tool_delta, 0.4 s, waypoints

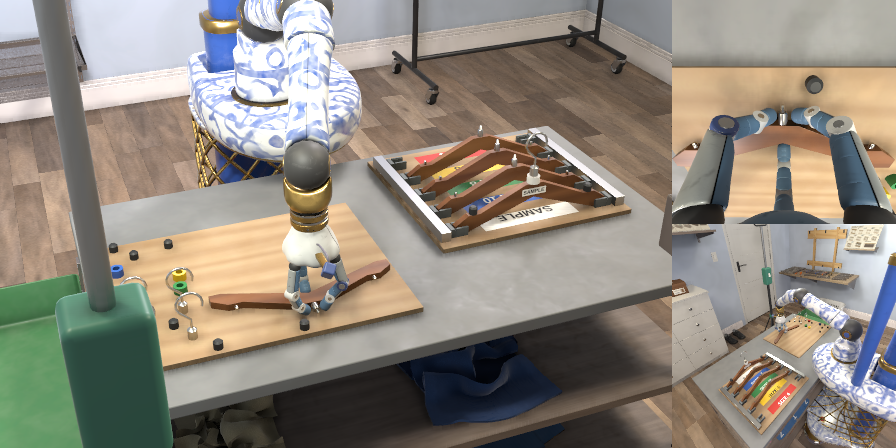R -55 894 1268, 1 100 0, -98 1 18, 37, tips 0 -18 146, 16 9 147, -37 21 146. Base. Camera 921, -1 51 86, 100 2 0

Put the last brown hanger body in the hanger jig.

R500500501500500500485t500507500i492495500m507496500 B500500500
